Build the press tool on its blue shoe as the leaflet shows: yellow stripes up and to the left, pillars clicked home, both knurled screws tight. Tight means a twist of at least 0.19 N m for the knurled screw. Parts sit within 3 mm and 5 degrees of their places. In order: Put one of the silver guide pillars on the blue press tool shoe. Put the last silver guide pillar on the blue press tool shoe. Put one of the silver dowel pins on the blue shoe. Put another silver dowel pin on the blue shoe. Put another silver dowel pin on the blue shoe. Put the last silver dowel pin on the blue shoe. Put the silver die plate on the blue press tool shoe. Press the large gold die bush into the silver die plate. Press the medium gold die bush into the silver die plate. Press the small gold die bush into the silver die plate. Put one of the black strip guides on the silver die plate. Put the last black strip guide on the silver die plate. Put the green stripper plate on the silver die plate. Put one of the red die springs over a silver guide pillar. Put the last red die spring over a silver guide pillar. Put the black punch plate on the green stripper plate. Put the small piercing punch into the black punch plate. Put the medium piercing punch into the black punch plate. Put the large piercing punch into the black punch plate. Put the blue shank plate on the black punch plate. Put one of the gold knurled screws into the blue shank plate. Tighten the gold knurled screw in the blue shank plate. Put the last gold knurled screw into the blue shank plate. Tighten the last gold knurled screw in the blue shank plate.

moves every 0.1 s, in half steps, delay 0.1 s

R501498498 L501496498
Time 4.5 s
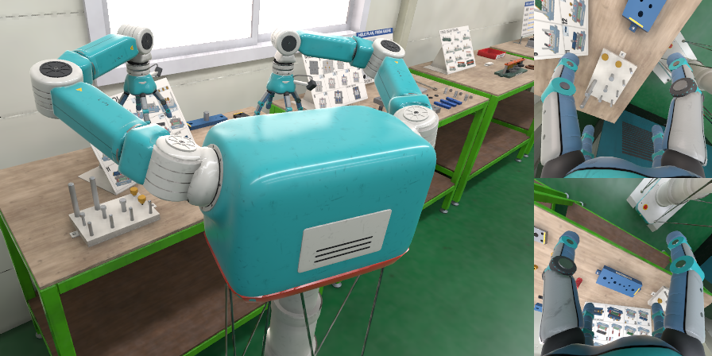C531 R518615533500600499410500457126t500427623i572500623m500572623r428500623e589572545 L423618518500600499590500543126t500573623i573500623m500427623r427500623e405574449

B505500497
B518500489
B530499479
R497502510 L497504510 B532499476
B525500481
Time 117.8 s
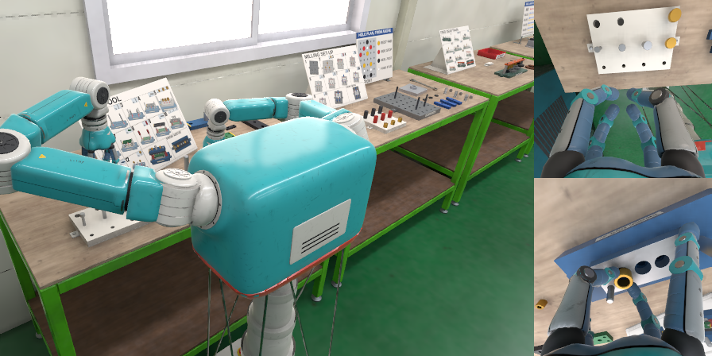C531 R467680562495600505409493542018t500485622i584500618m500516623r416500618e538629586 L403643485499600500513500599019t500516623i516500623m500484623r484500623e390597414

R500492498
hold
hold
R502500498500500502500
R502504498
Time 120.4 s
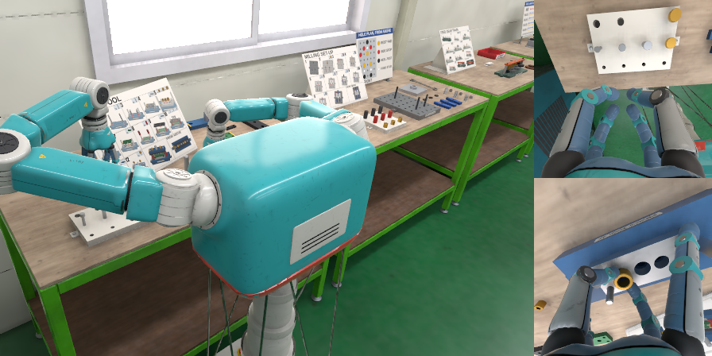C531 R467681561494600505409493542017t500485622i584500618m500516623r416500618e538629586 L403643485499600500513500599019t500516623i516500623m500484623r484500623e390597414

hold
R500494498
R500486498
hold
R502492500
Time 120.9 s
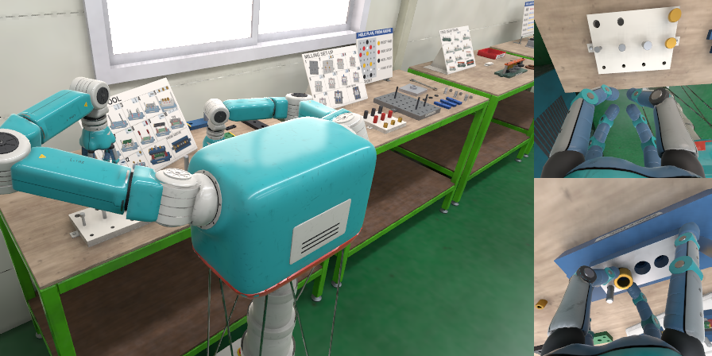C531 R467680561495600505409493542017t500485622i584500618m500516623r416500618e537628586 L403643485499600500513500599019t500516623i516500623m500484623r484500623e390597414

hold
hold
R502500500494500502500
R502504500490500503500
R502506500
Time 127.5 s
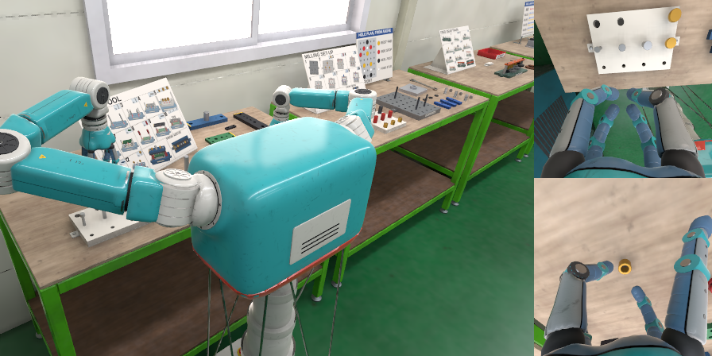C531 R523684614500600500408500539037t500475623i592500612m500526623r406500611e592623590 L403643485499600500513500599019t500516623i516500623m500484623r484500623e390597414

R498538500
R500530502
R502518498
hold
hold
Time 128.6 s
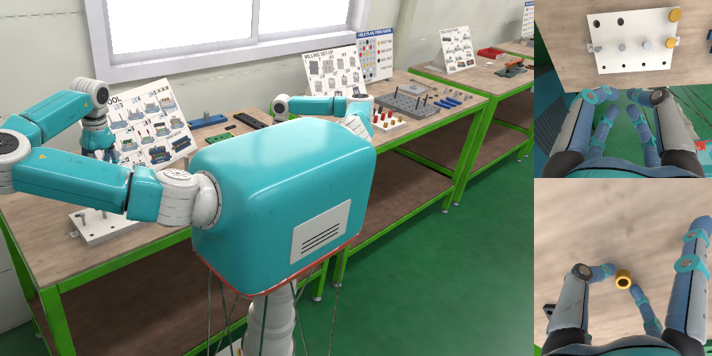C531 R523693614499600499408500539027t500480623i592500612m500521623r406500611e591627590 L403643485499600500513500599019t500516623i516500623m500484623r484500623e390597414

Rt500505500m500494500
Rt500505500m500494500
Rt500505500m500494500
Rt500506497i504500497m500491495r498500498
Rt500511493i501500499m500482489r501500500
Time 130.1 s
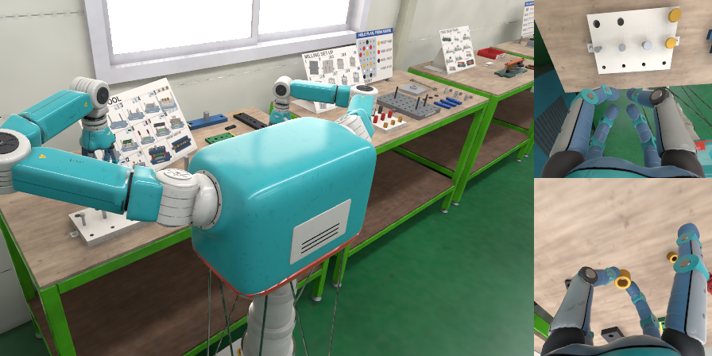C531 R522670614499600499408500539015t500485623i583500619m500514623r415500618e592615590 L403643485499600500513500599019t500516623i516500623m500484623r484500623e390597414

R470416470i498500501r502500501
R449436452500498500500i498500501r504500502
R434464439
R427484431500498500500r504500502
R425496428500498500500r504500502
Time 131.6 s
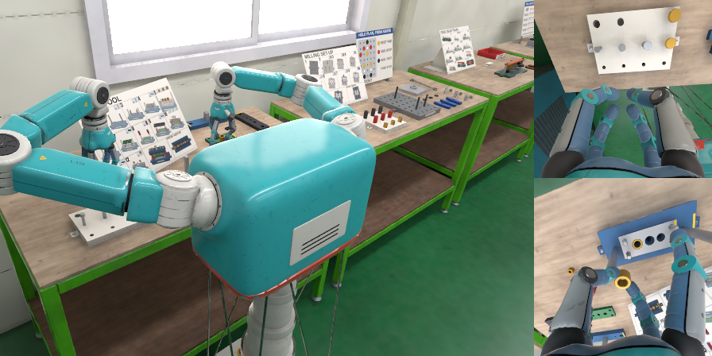C531 R469654565500600499406501533015t500485623i575500622m500514623r424500622e536615586 L403643485499600500513500599019t500516623i516500623m500484623r484500623e390598414

R466528466500498502500
R479532478
R487536487
R493538491
R498540494
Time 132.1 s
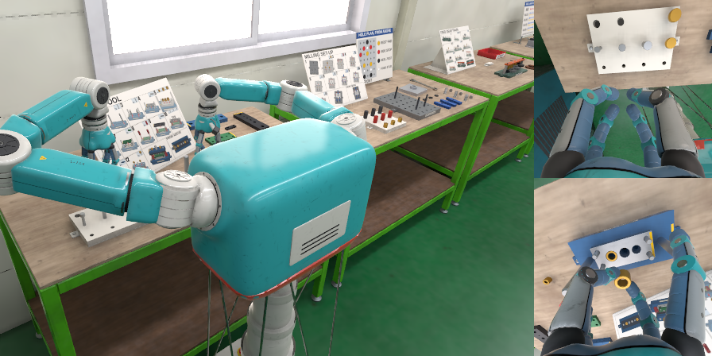C531 R461663557500600499405500532015t500485623i575500622m500514623r424500621e530620583 L403643485499600500513500599019t500516623i516500623m500484623r484500623e390598414

R500540496
R502540498
R502538500502500500500
R502536498
R500524498
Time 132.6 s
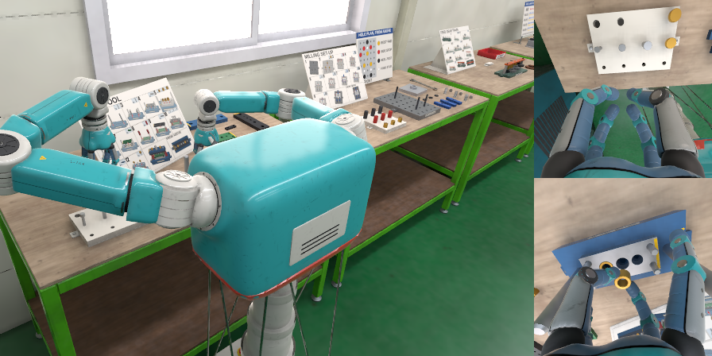C531 R461674557500600500405500532015t500485623i575500622m500514623r424500621e530625583 L403643485499600500513500599019t500516623i516500623m500484623r484500623e390598414

R500510498
hold
hold
hold
R502502498500506500500
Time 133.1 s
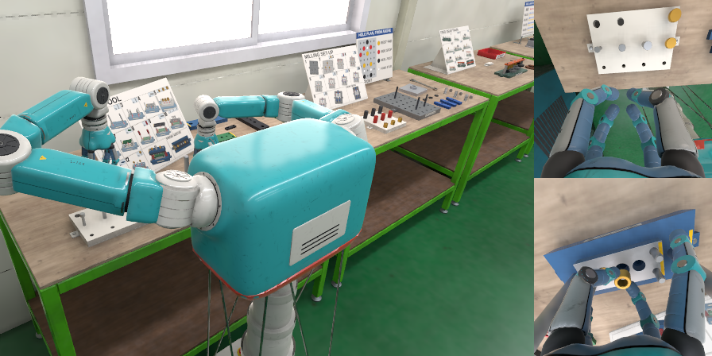C531 R461677557500600500405500532015t500485623i575500622m500514623r424500621e530627583 L403643485499600500513500599019t500516623i516500623m500484623r484500623e390598414

R502506498498512498500
R502508498498512498500
R502508498500512500500t500517490m500479488r501500500
R502508498500508500500
R502506498
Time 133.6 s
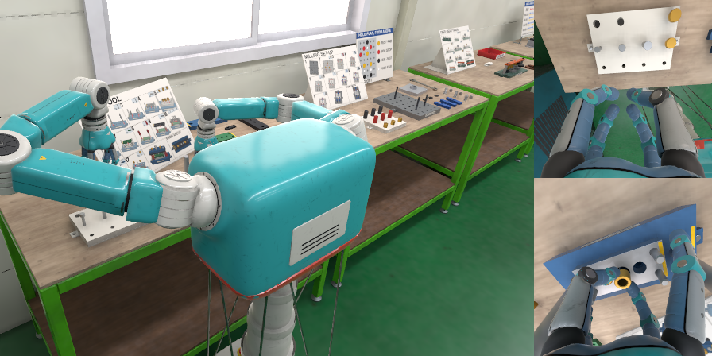C531 R461680557501600499409501541015t500486623i575500622m500514623r424500622e530629582 L403643485499600500513500599019t500516623i516500623m500484623r484500623e390598414

R502506500
R502504500
hold
R500500498
hold
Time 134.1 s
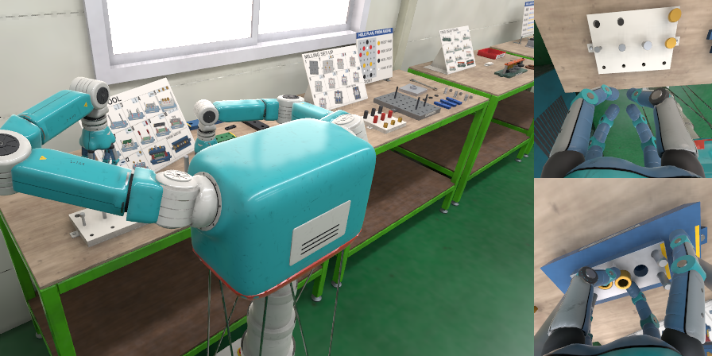C531 R461681557501600499409501542015t500486623i575500622m500514623r425500622e530630582 L403643485499600500513500599019t500516623i516500623m500484623r484500623e390598414

hold
Rt500512494m500483491
Rt500504498m500494497
Rt500499500m500501500
Rt500498500m500502500
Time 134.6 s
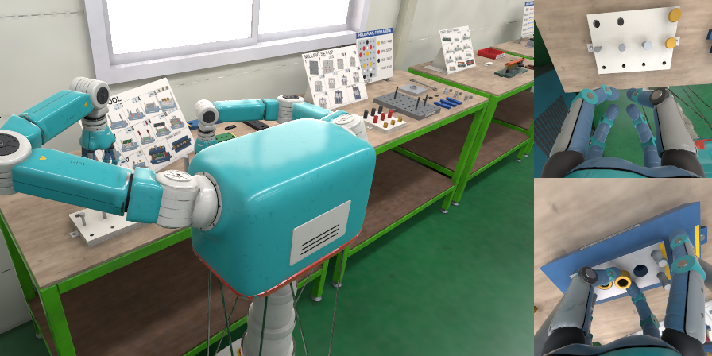C531 R461681557501600499409501542016t500485623i575500622m500514623r425500622e530630582 L403643485499600500513500599019t500516623i516500623m500484623r484500623e390598414

Rt500497499m500504500
Rt500496499m500505500
Rt500495500i510500495m500507500r490500495
R502498500i515500491m500507501r487500493
R502496500t500498501i515500490m500507501r484500491
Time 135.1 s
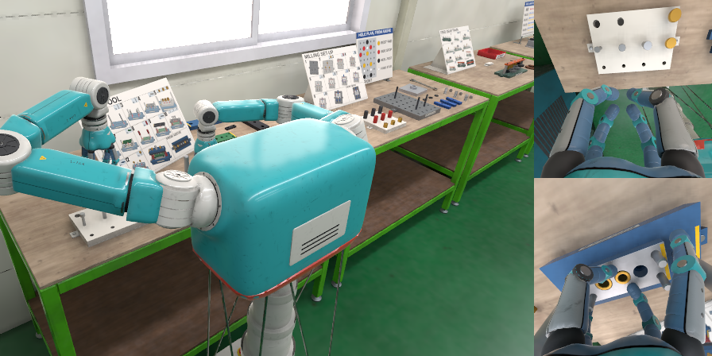C531 R461682557501600499409501541025t500480622i580500620m500519622r421500620e530630582 L403643485499600500513500599019t500516623i516500623m500484623r484500623e390598414

R502488500i512500491
R500480498i508500494m500504501r492500494
R500476498m500500501r495500496
R502478498i503500498m500498500r496500496
Rm500497500
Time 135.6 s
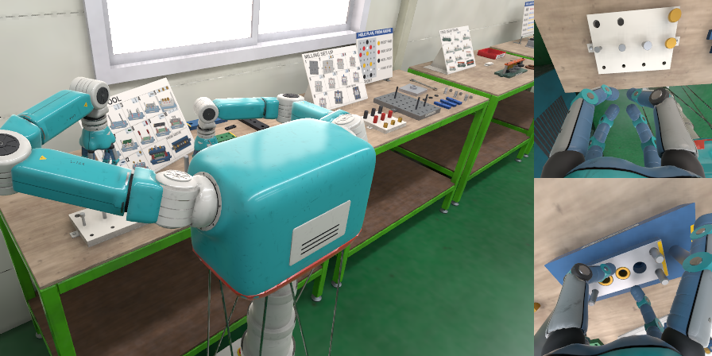C531 R461678557501600499409501542032t500478623i595500610m500524624r406500610e530628583 L403643485499600500513500599019t500516623i516500623m500484623r484500623e390598414

R500492498i501500499
R500496498
hold
R502494498t500497500i502500498m500503500
R502478500
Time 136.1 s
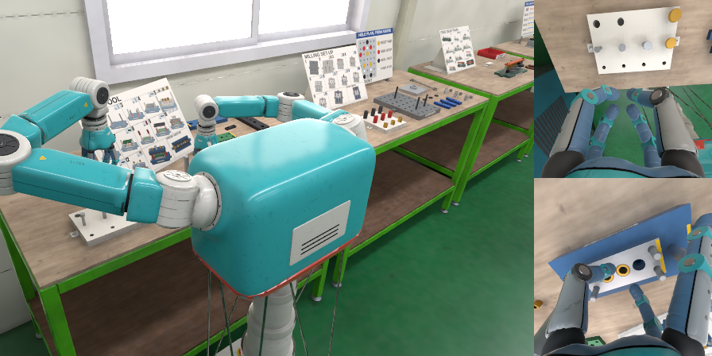C531 R462677557501600499409501542030t500478623i594500610m500522623r404500608e530628583 L403643485499600500513500599019t500516623i516500623m500484623r484500623e390598414

R500458500t500498500
R500436498m500501500
R504418502i502500498
R521416522
R541428545500498500500e542448523
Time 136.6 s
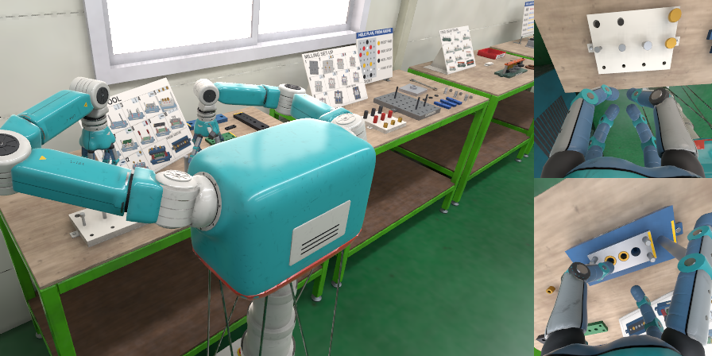C531 R463660559501600499409501541035t500476623i595500610m500524623r404500608e531619584 L403643485500600500513500599019t500516623i516500623m500484623r484500623e390598414

R558456564500496500500e568448531
R567482575500496500500
R570494581500496500500
R572500583500496500500
R570498581502494500500
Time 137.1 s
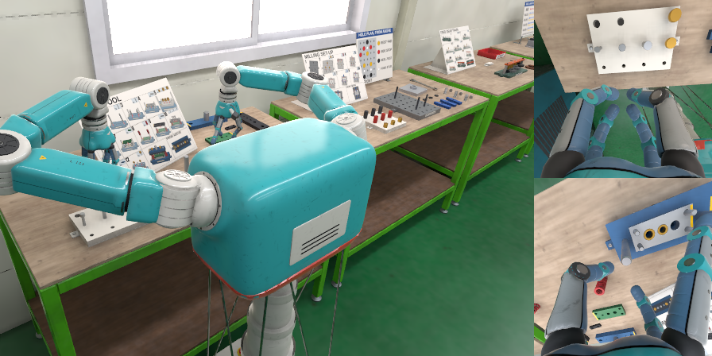C531 R478655577500600499408501538035t500476623i595500610m500524623r404500608e547612590 L403643485499600500513500599019t500516623i516500623m500484623r484500623e390598414

R572498581
R571502579500496500500
R567510575500496500500
R552524560500496498500
R537536543
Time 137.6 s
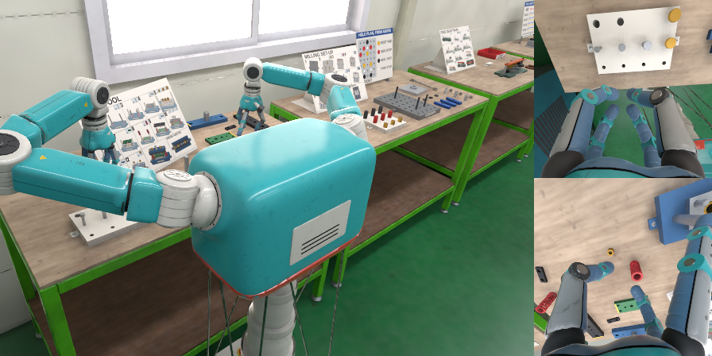C531 R497658600500600499406500534035t500476623i595500610m500524623r404500608e570614593 L404643485499600500513500599019t500516623i516500623m500484623r484500623e390598414

R524544526502498500500
R515548515
R508552507
R504554502
R500554500
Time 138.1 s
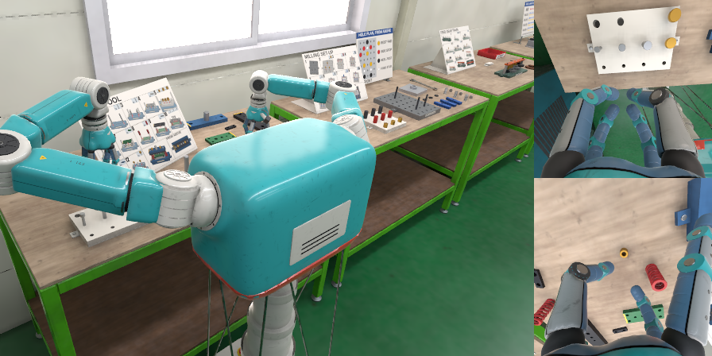C531 R501672605500600500406500533035t500476623i595500610m500524623r404500608e574620593 L403643485499600500513500599019t500516623i516500623m500484623r484500623e390598414

R500554498
R502548498
R502538498
R500522498
hold
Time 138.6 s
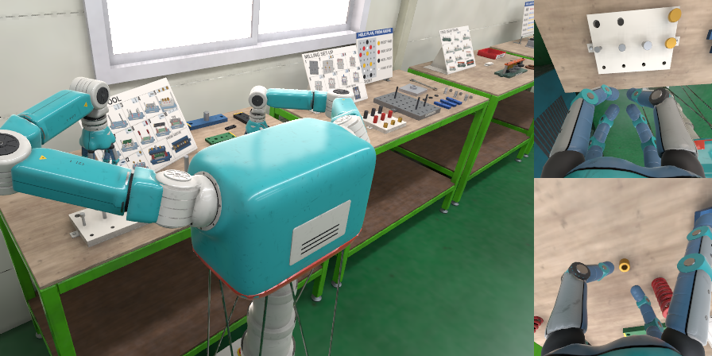C531 R501684605500600500406500533035t500476623i595500610m500524623r404500608e573625593 L403643485499600500513500599019t500516623i516500623m500484623r484500623e390598414

hold
hold
R500510500
R498524502498500500500
R498528500
R498524500
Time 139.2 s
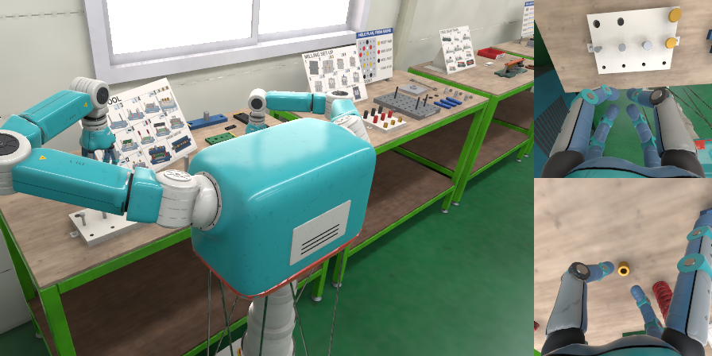C531 R500688605500600499406500533035t500476623i595500610m500524623r404500608e572628593 L403643485499600500513500599019t500516623i516500623m500484623r484500623e390598414

R500520500
R502518498
R502518498
R500516500
R500508500
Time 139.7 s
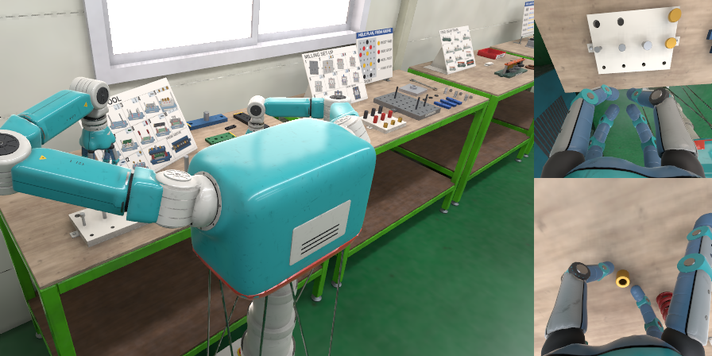C531 R500693605500600499406500533035t500476623i595500610m500524623r404500608e572631592 L403643485499600500513500599019t500516623i516500623m500484623r484500623e390598414

hold
hold
R502498498
R504490496m500502501
R504488498
R502490498m500501500
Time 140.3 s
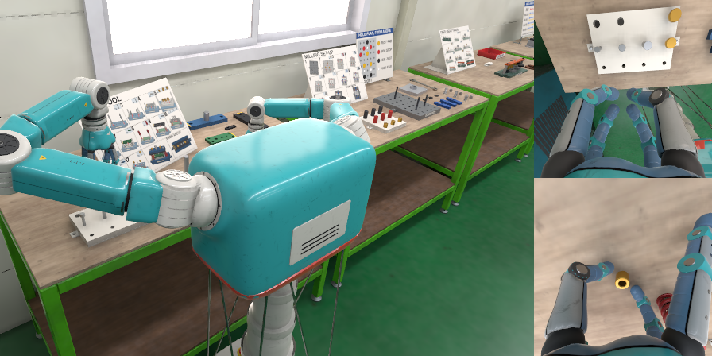C531 R501693605500600499406500533035t500476623i595500610m500524623r404500608e572630592 L403643485500600500513500599019t500516623i516500623m500484623r484500623e390598414

hold
Rm500499500
Rt500505500i502500498m500495500
hold
Rt500506500m500494500
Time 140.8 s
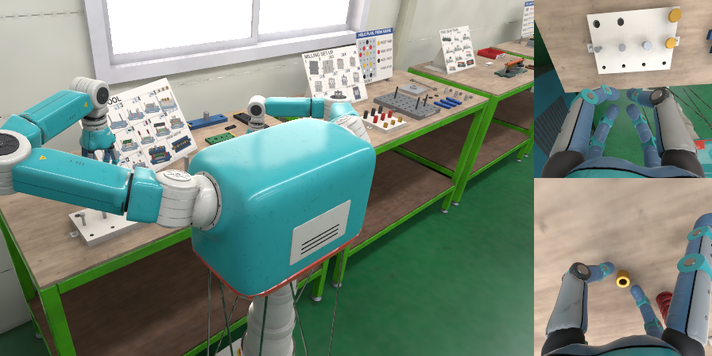C531 R501692605500600499406500533029t500479623i595500610m500522624r404500608e572630592 L403643485499600500513500599019t500516623i516500623m500484623r484500623e390598414

Rt500506500m500494500
Rt500505500i502500498m500494500
Rt500506500m500494500
Rt500506500m500494500
Rt500504500m500494500
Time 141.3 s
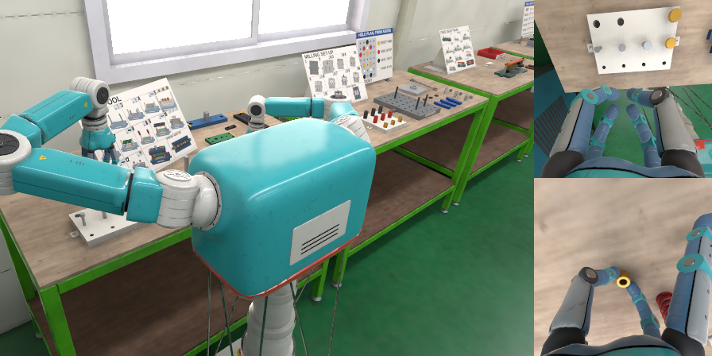C531 R501692605500600499406500533016t500486624i594500610m500515624r404500608e572630592 L403643485499600500513500599019t500516623i516500623m500484623r484500623e390598414

Rt500506497i501500499m500490495r500500501
Rt500511493i499500501m500482489r502500502
R500496500t500516489i496500503m500476483r505500504
R500478500i495500504m500478485r505500504
R500456498t500517490i494500504m500477486r505500504
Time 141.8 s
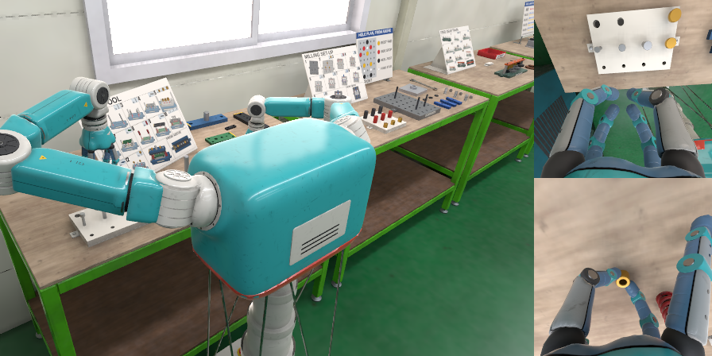C531 R500692605500600499406500533012t500487623i591500613m500513623r407500611e572630592 L403643485499600500513500599019t500516623i516500623m500484623r484500623e390598414

R500434498i495500504r505500504
R502418498i494500504r505500504
R502400498i494500504r506500504
R498392496t500516491i497500502r506500504
R489396485i498500501m500476485r506500503
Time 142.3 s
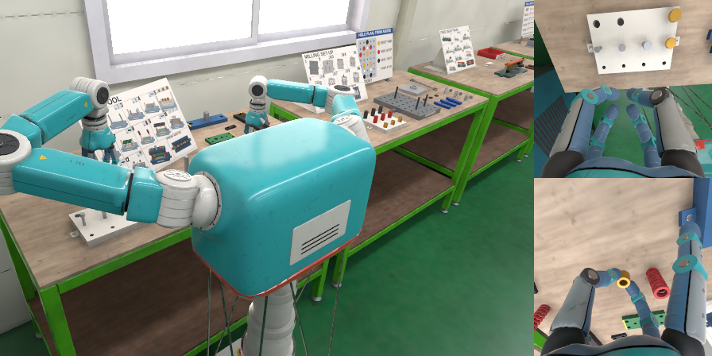C531 R500671605500600499406500533012t500488623i583500618m500513623r414500616e573622593 L403643485499600500513500599019t500516623i516500623m500484623r484500623e390598414

R476406470r506500503e472454502
R456432447r506500503
R441460430i498500501r505500503
R433482421
R430492417i497500501r503500502
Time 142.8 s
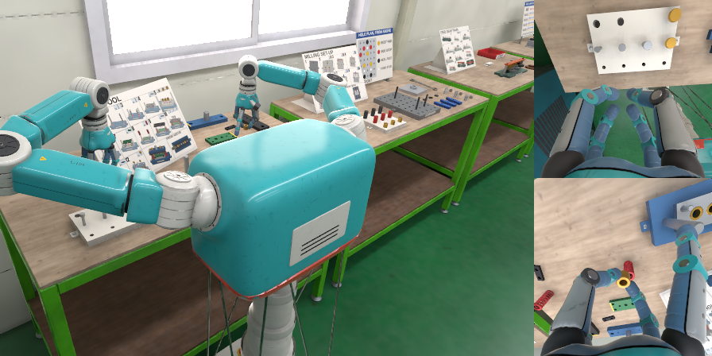C531 R490653592500600499406500533012t500488623i582500619m500513623r422500621e564613593 L403643485499600500513500599019t500516623i516500623m500484623r484500623e390598414

R430498417
R430498415500498502500i497500501
R432496417i496500502
R432498417
R433506421
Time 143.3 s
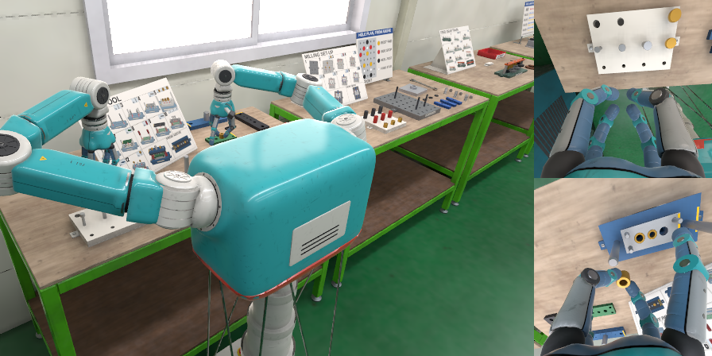C531 R469653567500600499405500532012t500488623i576500622m500513623r424500622e538614587 L403643485499600500513500599019t500516623i516500623m500484623r484500623e390598414

R441512430e434500467
R456522447
R471530464
R482536477
R489538485
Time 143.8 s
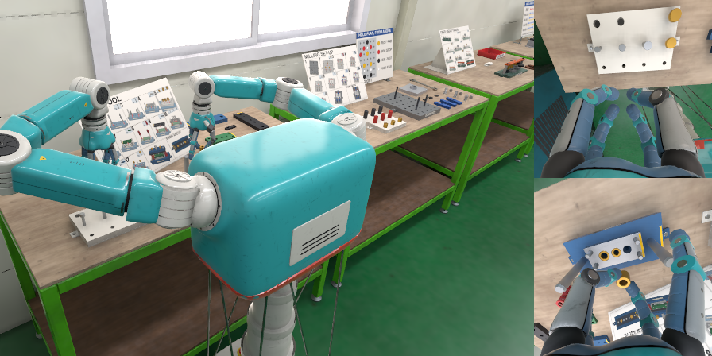C531 R458659554500600499405500532012t500488623i575500622m500513623r424500622e526615581 L403643485499600500513500599019t500516623i516500623m500484623r484500623e390598414

R495540492
R498542494
R500542496
R502540498
R502538498
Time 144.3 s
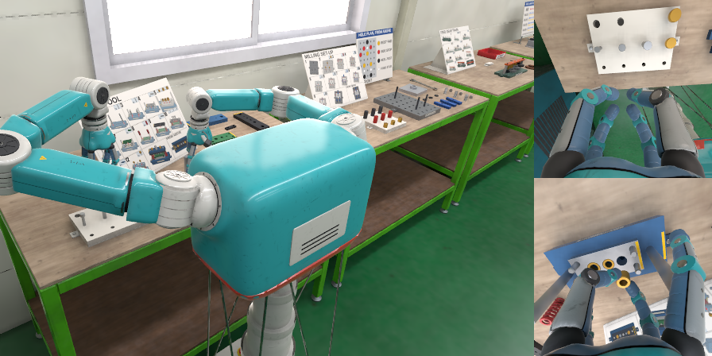C531 R456672553500600499405500532012t500488623i575500622m500513623r424500622e525623580 L403643485499600500513500599019t500516623i516500623m500484623r484500623e390598414

R502534498502500500500
R502520498
hold
hold
hold
R502502498502506498500
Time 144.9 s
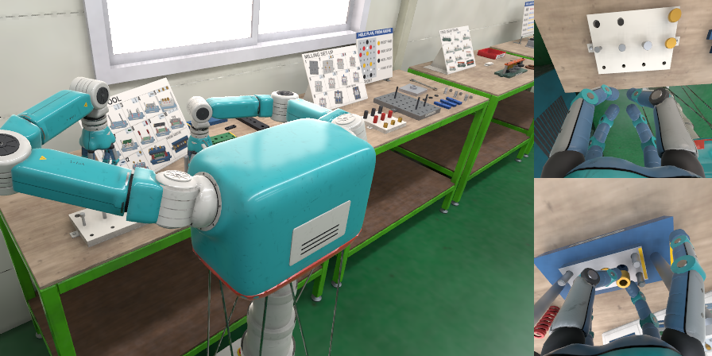C531 R457677553500600500405500532012t500488623i575500622m500513623r424500622e525626580 L403643485499600500513500599019t500516623i516500623m500484623r484500623e390598414

R502508498504512498500
R502510498504514498500
R504508496504512498500
R504506498502506498500
R502506498
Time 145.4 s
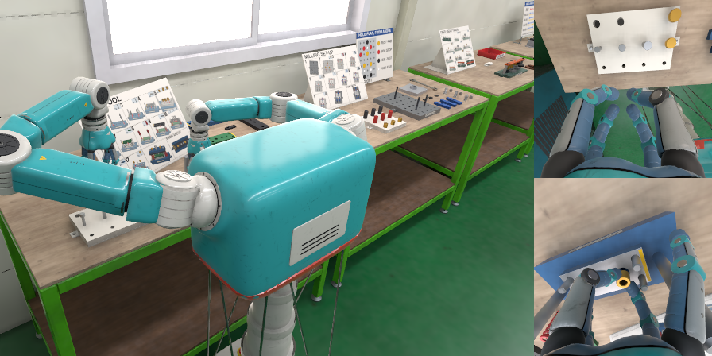C531 R457680552502600503409500542012t500488623i575500622m500513623r424500622e524627579 L403643485499600500513500599019t500516623i516500623m500484623r484500623e390598414

R500506498
R500506498
hold
hold
Rt500512494m500482490
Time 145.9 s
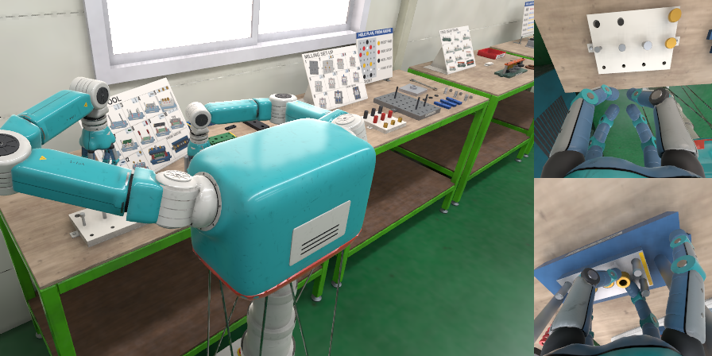C531 R457681552502600503409501542012t500488623i575500622m500513623r424500622e524628579 L403643485499600500513500599019t500516623i516500623m500484623r484500623e390598414

Rt500504498m500493497
Rt500499500m500501500
Rt500498500m500502500
Rt500497500m500503500
Rt500496500m500504500
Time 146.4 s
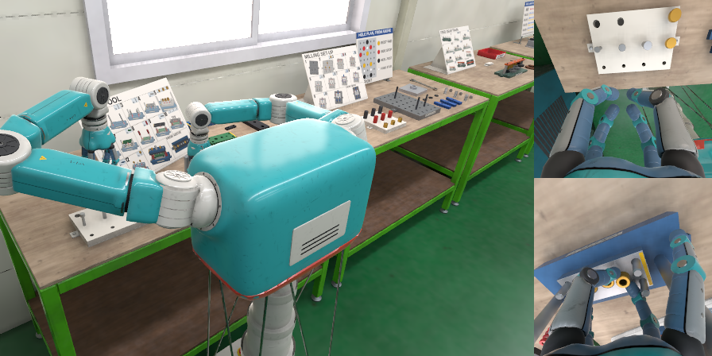C531 R457681552502600503409501542015t500486623i575500622m500515623r424500622e524628579 L403643485499600500513500599019t500516623i516500623m500484623r484500623e390598414

Rt500494500i510500495m500506500r490500494
Rt500494500i515500491m500506500r486500491
Rt500495500i515500490m500506500r485500490
Rt500496500i512500491r487500491
Ri508500494m500503501
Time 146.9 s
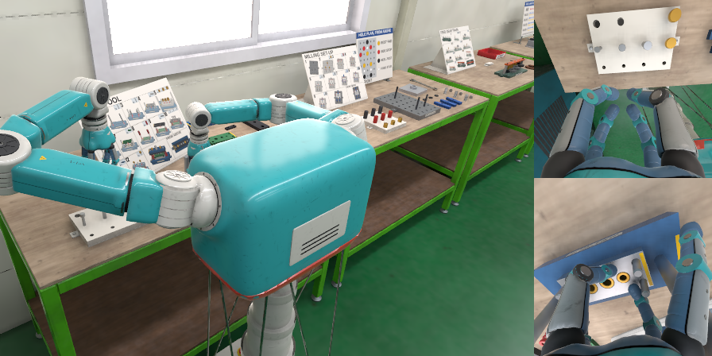C531 R457682552502600503409501542027t500480623i589500614m500521623r411500614e524628579 L403643485499600500513500599019t500516623i516500623m500484623r484500623e390598414

R502488500t500503499i506500496m500497499r495500496
R502480500t500509497i500500501m500488496r502500501
R500476498t500515493i495500504m500480490r505500504
R500478498t500513494m500480490r505500504
Rt500494503i503500497m500508504r496500497
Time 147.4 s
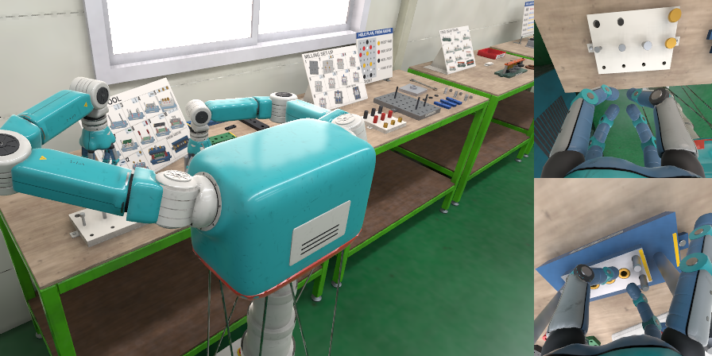C531 R457679552502600503409501542012t500486620i593500611m500512619r407500611e524626579 L403643485499600500513500599019t500516623i516500623m500484623r484500623e390598414

R502494500r495500496
hold
hold
hold
Rt500493503i497500503m500508503r503500503
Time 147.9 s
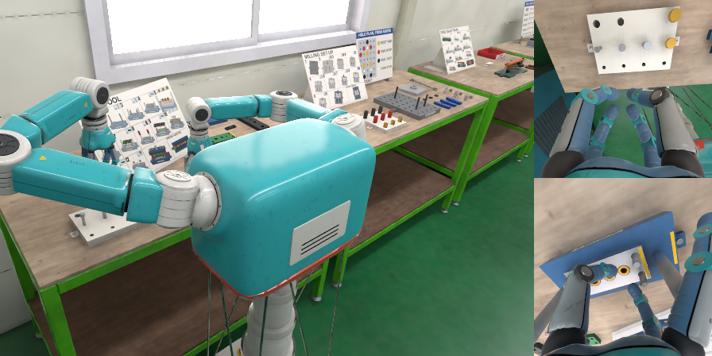C531 R457677552502600503409501542025t500481623i596500608m500519623r404500609e524626579 L403643485499600500513500599019t500516623i516500623m500484623r484500623e390598414

Rt500476505i490500508m500525505r510500508
Rt500459503i481500512m500538503r518500512
Rt500460499i479500512m500545498r520500512
Rt500471496i485500508m500534495r515500508
Rt500484496
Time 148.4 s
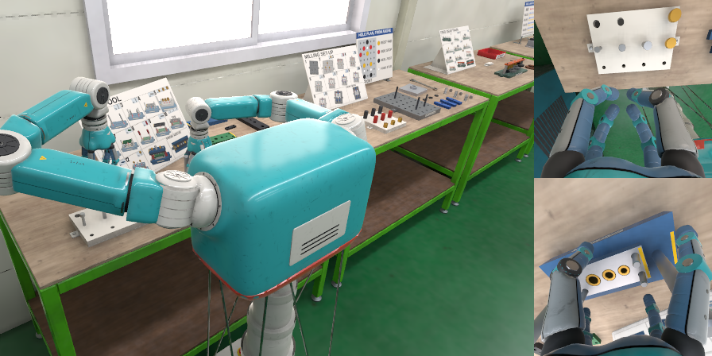C531 R457677552502600503409501542115t500436626i576500621m500565626r423500622e524626579 L403643485499600500513500599019t500516623i516500623m500484623r484500623e390598414

Rt500491497m500508497
Rt500494499
Rt500497499
R500494498t500505500i495500500m500496500r505500500
R500478498t500514500i487500500m500488500r513500500
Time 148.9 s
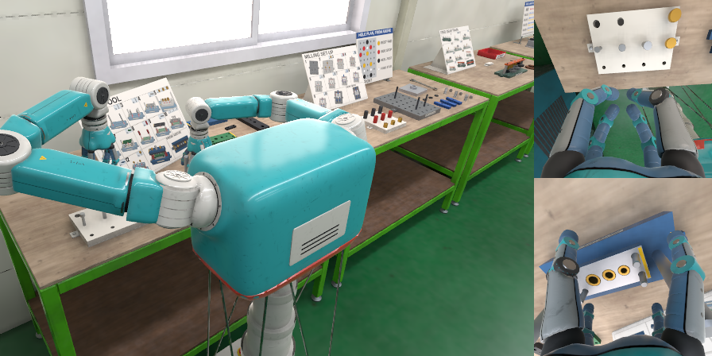C531 R457677552502600503409501542126t500427624i572500623m500572623r428500623e524626579 L403643485499600500513500599019t500516623i516500623m500484623r484500623e390598414

R502456498m500488500e498472502
R502432500t500509499i489500499m500489499r510500499e498458502
R504416502t500506500i489500500m500489500r511500500
R519414517t500505500i488500500m500489500r512500500
R539422539t500505500i487500500m500488500r512500500e540448525
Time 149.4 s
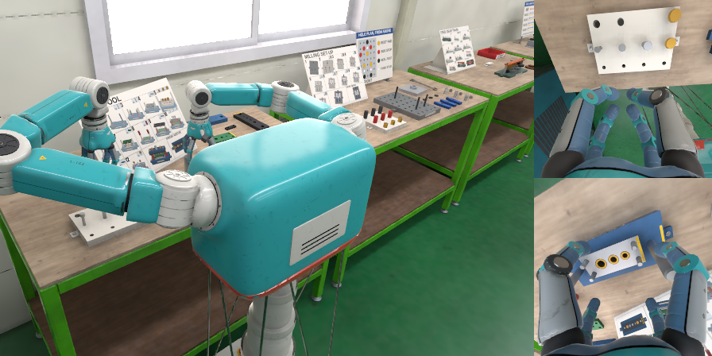C531 R459660554502600503409501542097t500443624i553500623m500553623r446500623e525616580 L403643485499600500513500599019t500516623i516500623m500484623r484500623e390598414

R560450560t500506500i488500500m500489500r512500500e566452535
R573478571t500507500i488500500m500488500r512500500e583474540
R577496576498502500500t500508500i488500500m500488500r512500500
R575498578t500509500i488500500m500488500r512500500
R576498580t500509500i495500500m500490500r507500500
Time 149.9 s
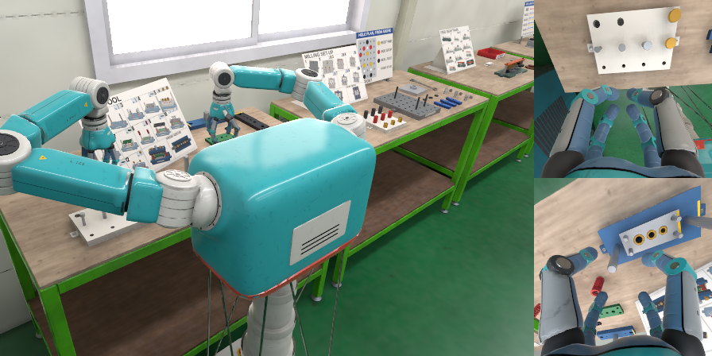C531 R477653573502600502409501542070t500454624i536500623m500537623r463500623e546610590 L403643485499600500513500599019t500516623i516500623m500484623r484500623e390598414

R579496578t500511500i495500500m500495500r505500500
R577498576t500512500i496500500m500496500r504500500
R577498578t500502499m500497499r503500499
R576498580498500500500t500506498i488500497m500488497r512500497
R577496578t500502500i498500500m500498500r502500500
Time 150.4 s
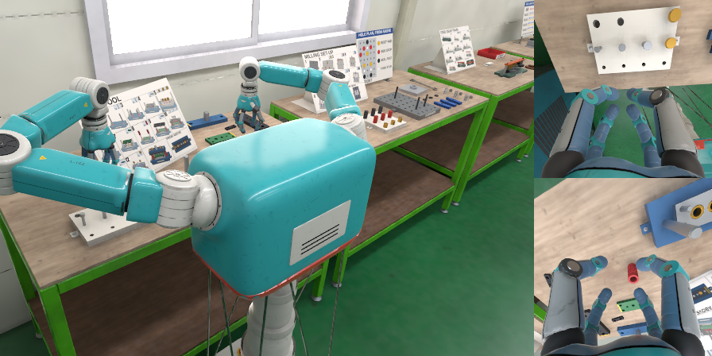C531 R497653596501600501409501542050t500465623i529500623m500528623r471500622e569610593 L403643485500600500513500599019t500516623i516500623m500484623r484500623e390598414

R577496576500502500500t500509498i491500497m500491497r509500497
R577496578500502500500t500501501i505500501m500505501r496500501e561492492
R577498578t500502500r496500501e555488490
R575498578t500499501
R575496578500500500500i503500501
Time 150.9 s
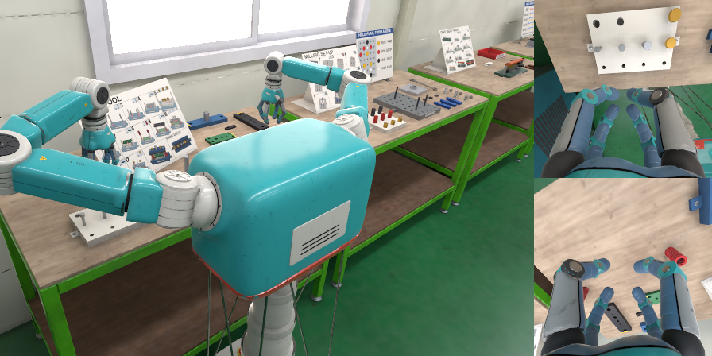C531 R518653617501600500410500543045t500470623i529500623m500529623r471500623e585608591 L403643485499600500513500599019t500516623i516500623m500484623r484500623e390598414

R577496578
R577498576500502500500
R575502576
R567514567500500500500
R554526556
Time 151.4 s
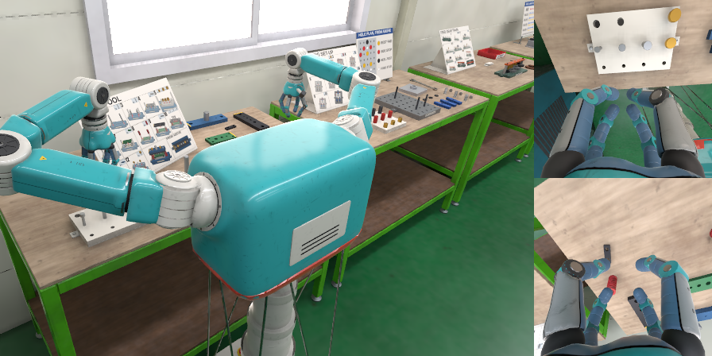C531 R536654637500600500410500544046t500470623i530500623m500530623r470500623e591608590 L403643485499600500513500599019t500516623i516500623m500484623r484500623e390598414

R539538539500500500500
R522544524
R513550511
R506552504
R502554500
